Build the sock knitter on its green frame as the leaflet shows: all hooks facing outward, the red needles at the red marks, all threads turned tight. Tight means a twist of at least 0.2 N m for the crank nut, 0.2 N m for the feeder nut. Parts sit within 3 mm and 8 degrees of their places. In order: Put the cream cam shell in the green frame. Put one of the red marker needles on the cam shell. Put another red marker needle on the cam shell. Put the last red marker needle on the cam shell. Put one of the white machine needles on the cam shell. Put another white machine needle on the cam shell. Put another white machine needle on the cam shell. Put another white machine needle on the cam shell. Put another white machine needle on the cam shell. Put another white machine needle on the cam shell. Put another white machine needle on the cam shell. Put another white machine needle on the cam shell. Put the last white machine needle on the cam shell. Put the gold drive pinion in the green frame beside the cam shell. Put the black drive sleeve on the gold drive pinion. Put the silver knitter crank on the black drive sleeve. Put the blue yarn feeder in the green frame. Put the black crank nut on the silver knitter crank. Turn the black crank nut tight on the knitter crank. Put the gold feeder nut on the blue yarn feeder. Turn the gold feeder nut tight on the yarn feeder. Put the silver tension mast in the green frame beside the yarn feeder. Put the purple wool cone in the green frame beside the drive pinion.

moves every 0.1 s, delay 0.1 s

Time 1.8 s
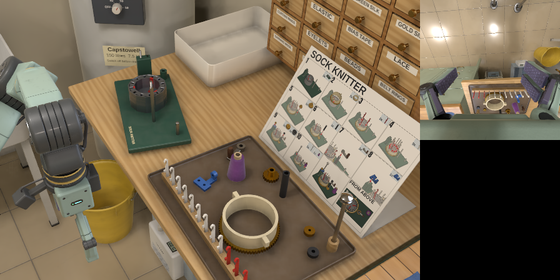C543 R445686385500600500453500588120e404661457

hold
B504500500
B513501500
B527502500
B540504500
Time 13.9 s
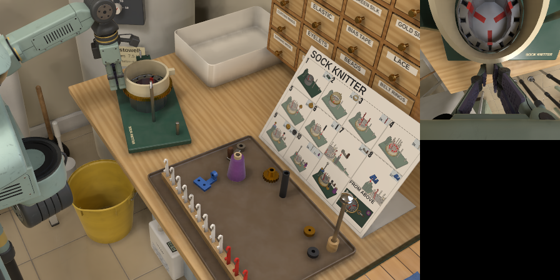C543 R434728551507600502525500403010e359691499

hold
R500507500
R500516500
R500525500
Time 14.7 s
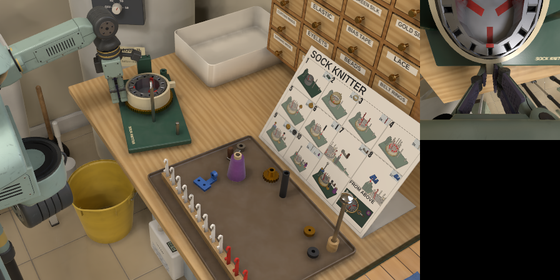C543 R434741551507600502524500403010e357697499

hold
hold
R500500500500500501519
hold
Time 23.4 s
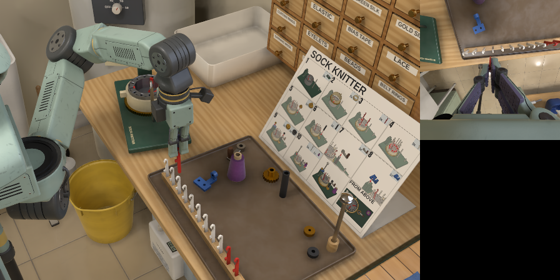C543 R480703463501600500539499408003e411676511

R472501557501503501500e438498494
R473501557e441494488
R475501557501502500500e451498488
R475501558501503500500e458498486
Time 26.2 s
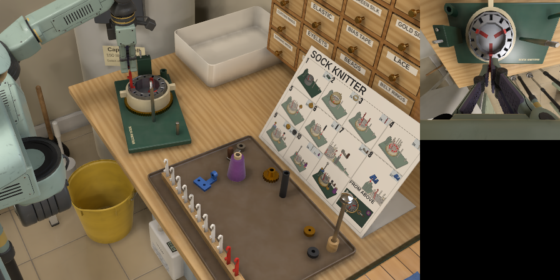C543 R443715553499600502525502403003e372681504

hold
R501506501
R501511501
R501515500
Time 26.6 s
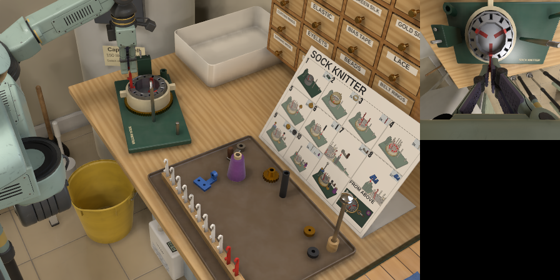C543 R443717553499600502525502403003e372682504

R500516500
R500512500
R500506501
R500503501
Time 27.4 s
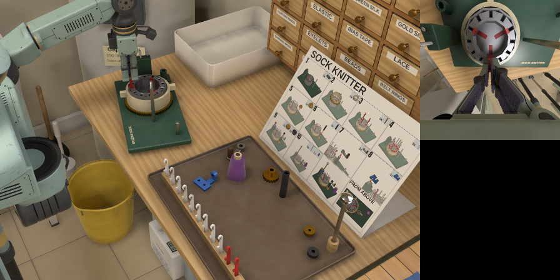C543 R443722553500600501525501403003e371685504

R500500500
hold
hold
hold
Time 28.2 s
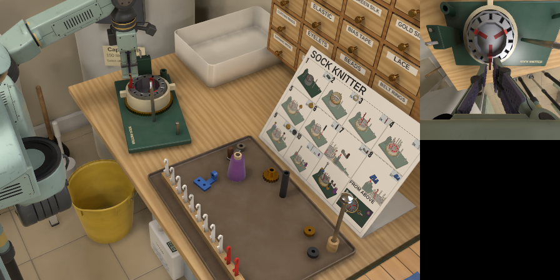C543 R444717553500600502525502403012e371683504

R513463474500499500500
R518471462499498500505e506487497
R522484454499498500500e505493499
R525494449499497500500e506496501
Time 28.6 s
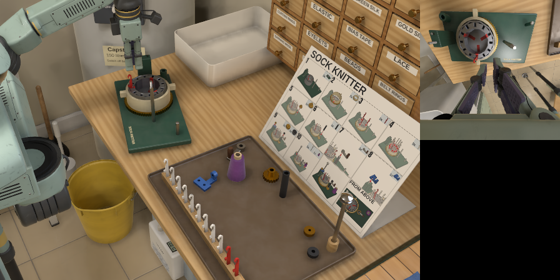C543 R451703537500600502528502404017e374675502

R526501446499497500500e508499503
R527505445499497500500e510500505
R527507444499497500500e515501507
R528508444499497500500e519499507
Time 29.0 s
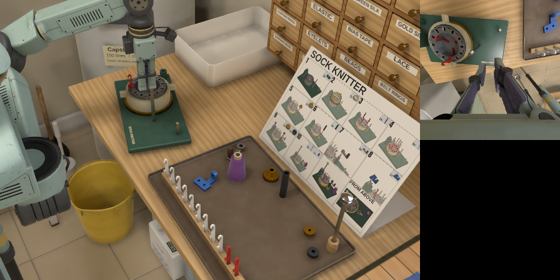C543 R463704514499600502533502405017e379674504

R527508445499497500500e522498507
R527508444e526496507
R527508444499498499500e530495507
R527508445499497499500e533491504
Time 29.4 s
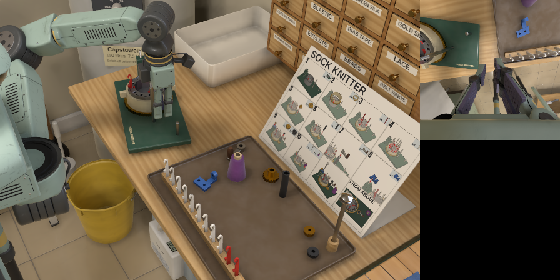C543 R474707491499600502536502407017e390672506

R528508443498497499500
R528508444498497500500e544494503
R528507444499497500500e553501505
R528508444499497499500e558505503
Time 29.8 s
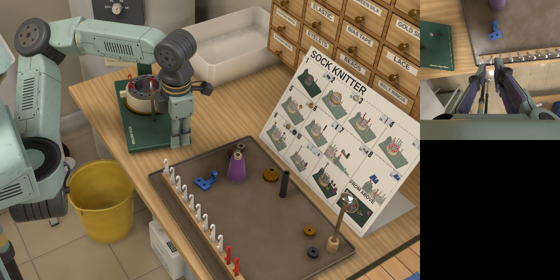C543 R486710467499600501540502408017e409668507

R527508444499497499500e561508500
R527508445499497499500e561506494
R527508445499497499500e563507488
R527507445499497499500e561505482
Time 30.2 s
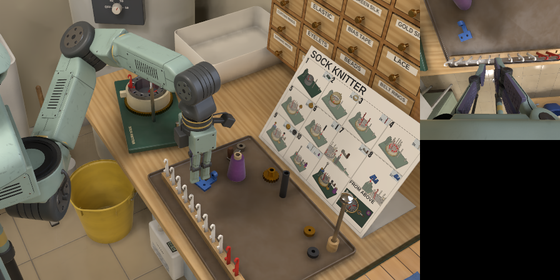C543 R498714443500600501544501410017e435670505

R527507445499497500500e561508477
R527507444499498500500e557503471
R527509446499498499500e551503468
R525510449499497499500e548510468
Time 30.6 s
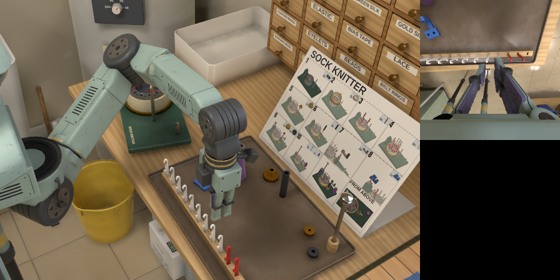C543 R509717419499600501548501412017e460672493

R521514458e539512472
R517518468500498499500e527508478
R510517481
R505514491
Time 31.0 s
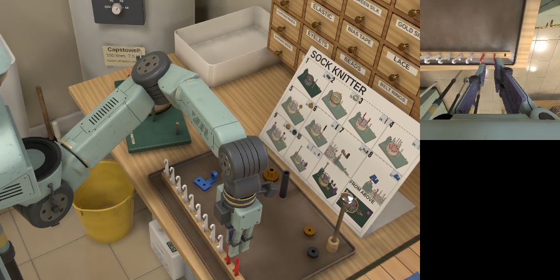C543 R516723405499600501550501414017e473675483

R502508498
hold
hold
hold
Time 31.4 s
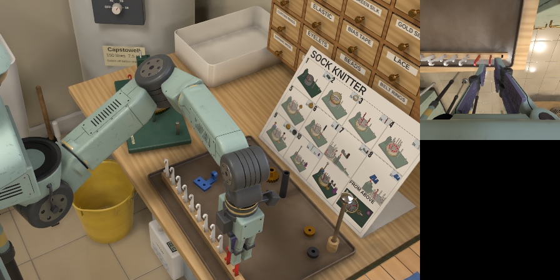C543 R517725404500600500550500414017e474676482

R500504501
R500509500
R500514500
R500517500
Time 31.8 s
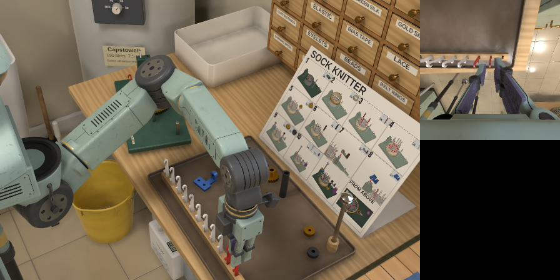C543 R517728404500600500550500414017e474677483

R500514500
R500509500
hold
R500501500
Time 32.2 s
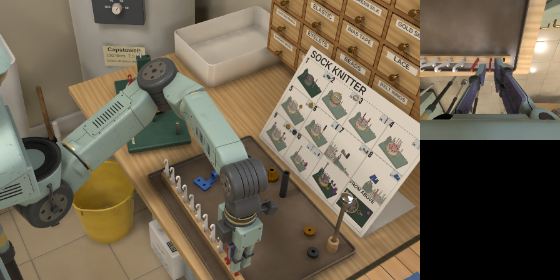C543 R517733404500600500550500414017e475679484

R500500500499500500483
hold
hold
hold
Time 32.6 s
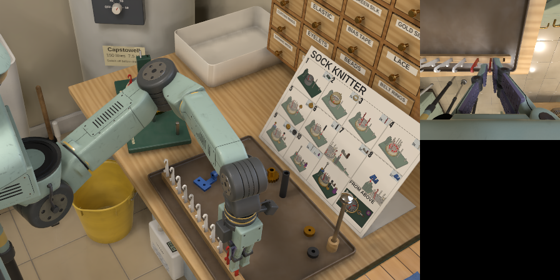C543 R517733404500600500550500414004e474679484

hold
hold
hold
hold
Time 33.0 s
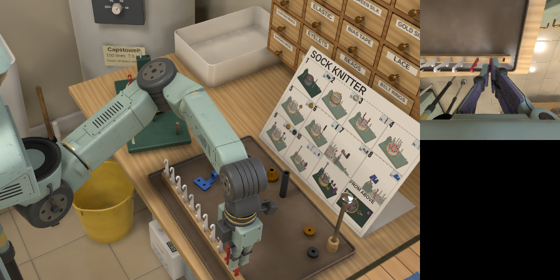C543 R517733404500600500550500414003e474679484

hold
hold
R500491500
R500480501
R499465503
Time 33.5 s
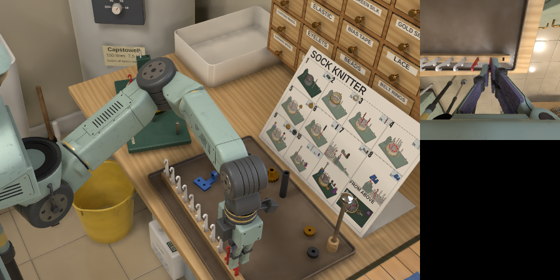C543 R517729404500600499550499413003e474678484

R499454507501498500500
R496450517501494500500
R492455529500490500500
R489466543500485500500e469490522
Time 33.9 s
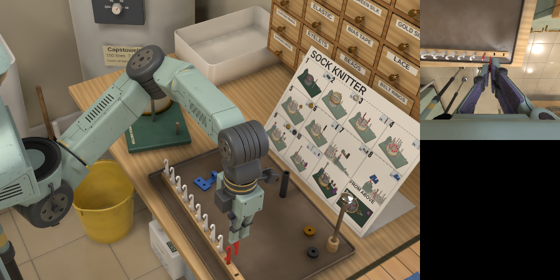C543 R515709411501600500557499418003e466669485

R487477553500481501500e464496528
R485487559500479501500e458499531
R484494563501478501500e454502531
R483499563501478501500
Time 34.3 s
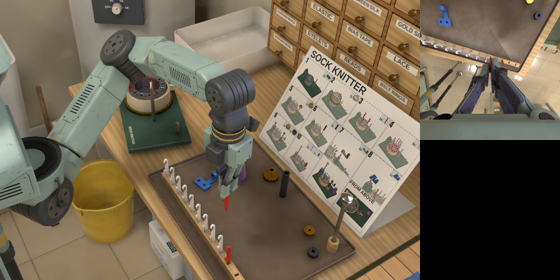C543 R509702435501600499579499438003e449668498

R483502562501478501500
R482502563500477501500
R482501561500478501500
R481501561501478500500e456509514
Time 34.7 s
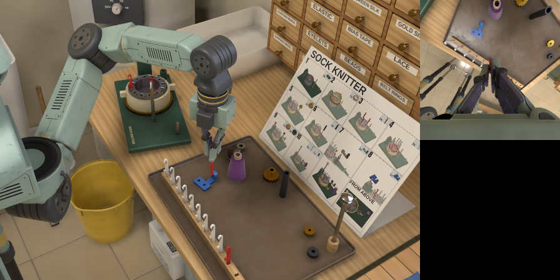C543 R501703462500600499594500467003e428671507

R479502562501478500500
R478502563500477501500
R477501561500477501500
R476501559501478500500
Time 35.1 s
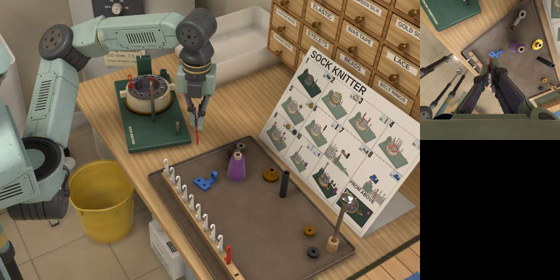C543 R492703488500600499600500500003e410674511

R475501560501478500500e467506501
R475501559501478501500e472506500
R474502560501478501500
R473502558501478500500
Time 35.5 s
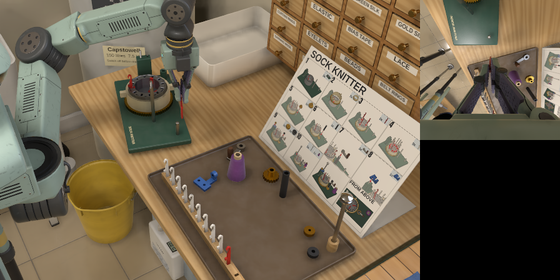C543 R480704513500600499595501532003e397677510

R472501558501478500500
R473502557501479500500
R475504554501480500500
R479510545501483501500
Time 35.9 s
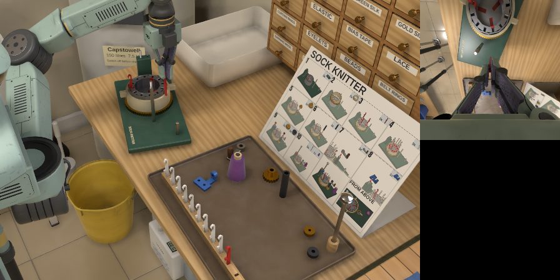C543 R468705537500600499580500560003e390678509

R484515535501487501500e494497497
R492516520501493500500e494496497
R496513509501496500500
R500508502
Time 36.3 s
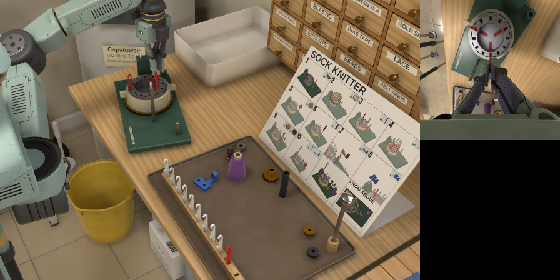C543 R463711547500600499571501570003e387677508

hold
hold
hold
R500502500
R500504500499500500500
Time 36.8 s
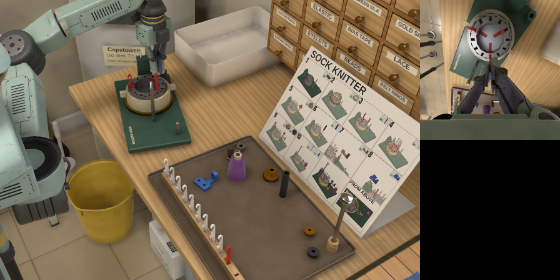C543 R464712548500600500571501570003e387678509

R500508500
R500513500
R500519500
R500522500
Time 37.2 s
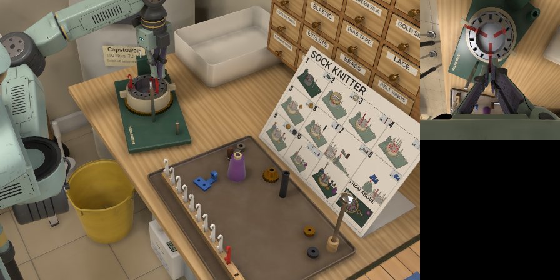C543 R464717548499600499571501570003e386680509

R500517500
R500510500
R500504500
hold
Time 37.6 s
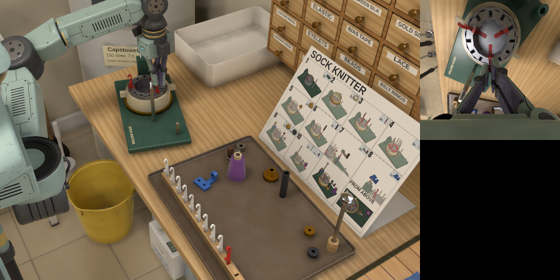C543 R464722547500600499571501570003e385683510

hold
R500501500500500501510
R500501500500500501506
hold
hold
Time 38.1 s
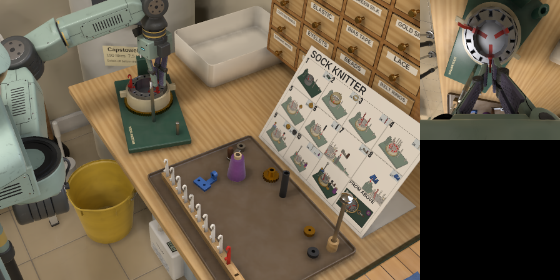C543 R464723548499600499571502570012e385683510

hold
hold
R500492500
R501482499
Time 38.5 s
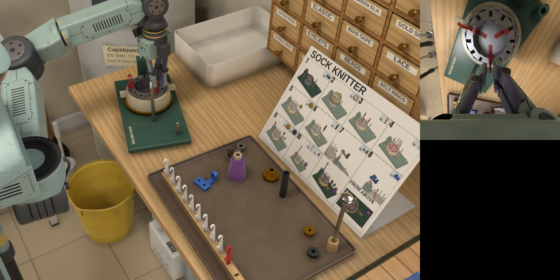C543 R464723548499600499571502570012e385682510

R503468495500502500500
R505460490500504500500
R510461479500508500500
R516468467500513500505
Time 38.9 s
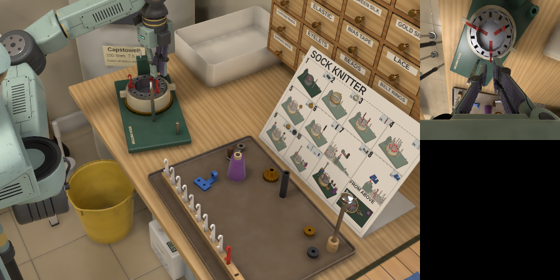C543 R465709545499600499574501568012e389675508

R521480456500518500500
R523492452500520500500
R524500448499521500500e512501503
R525505446499521500500e515504505
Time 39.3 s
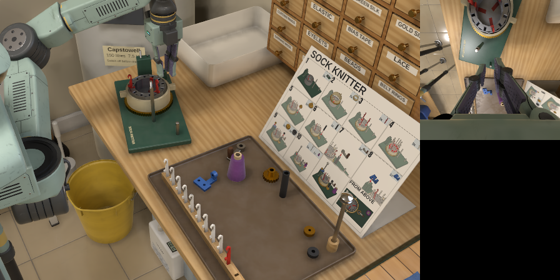C543 R474701526499600500589501545017e393672507

R525508446500521500500
R525509446500521500500
R524510445499522500500
R523509446499522499500
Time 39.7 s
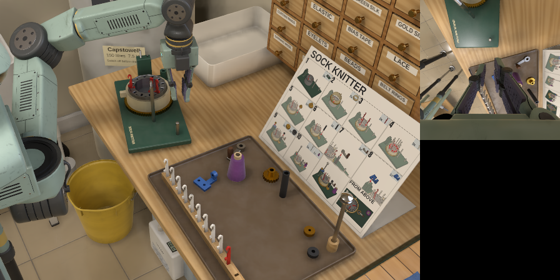C543 R485704502498600501599501516017e402672509

R522509445499522499500
R520509445499521500500e533503502
R519509445499521500500
R519510443499522500500
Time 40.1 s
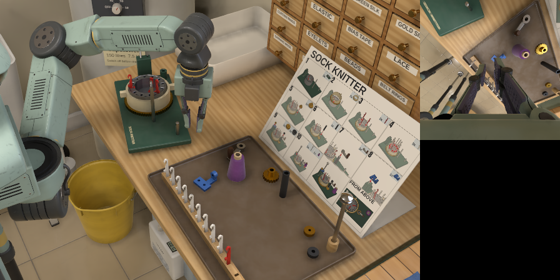C543 R493708482499600501599501487017e412672509

R518509444499521499500
R517509444499521499500
R516509442499522500500
R515509443499521500500e546501486
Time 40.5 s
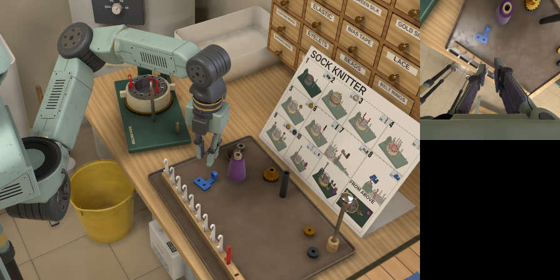C543 R502712455499600501588501453017e434671505

R515509442499521499500e547502483
R514509443499521499500e545502480
R513510443499521499500e546501475
R513511447499520499500e542503474
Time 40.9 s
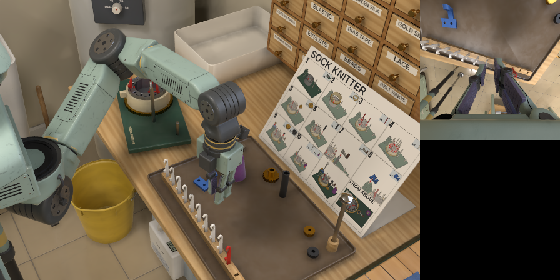C543 R508716430499600501569501427017e454671496

R511515457499516499500
R508519467500512500500
R505518481499507500500
R503513492499503499500
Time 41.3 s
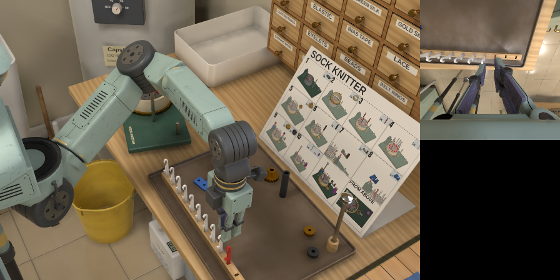C543 R512723413499600501551501414017e466673489

R501507498
hold
R500500501500500500500
R500500501
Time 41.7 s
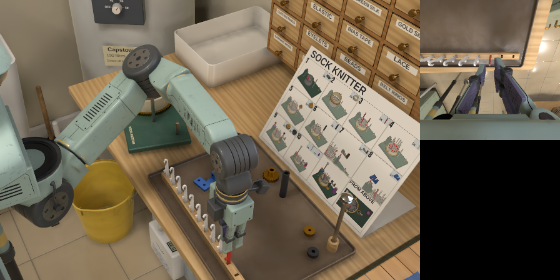C543 R513726412500600500550500413017e466674489

R500501500
R500504500
R500508500
R500513500
R500517500
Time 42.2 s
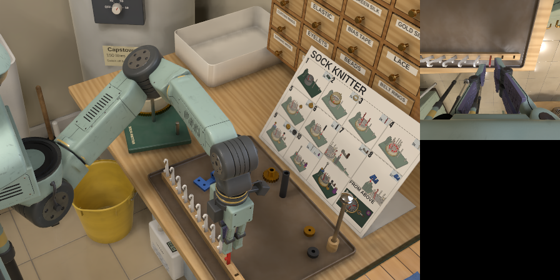C543 R513728412500600500550500413017e467675489

R500514500
R500508500
R500503500
hold
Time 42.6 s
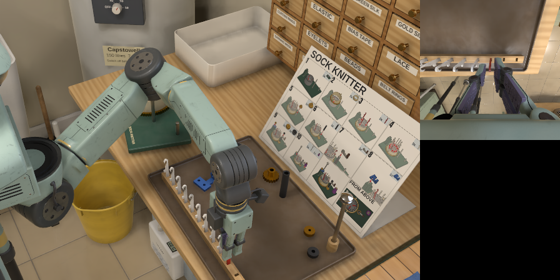C543 R513733412500600500550500413017e467677490

R500501500500500500483
hold
R500500500
hold
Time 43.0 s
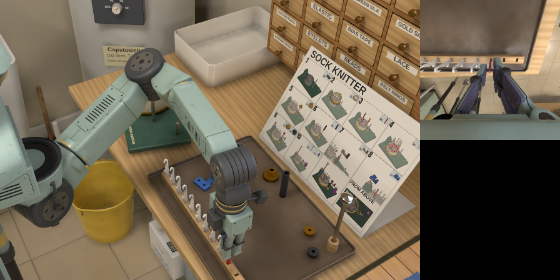C543 R513733412500600500550500413006e467677490

hold
hold
hold
hold
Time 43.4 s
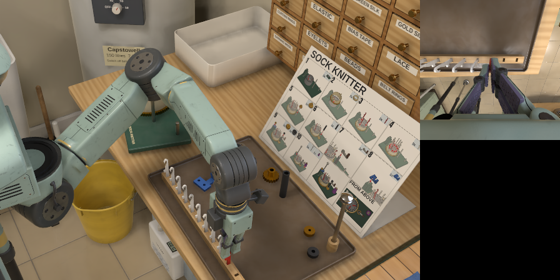C543 R513733412500600500550500413003e467677490

hold
hold
R500491500
R500481501
R499466502500501500500
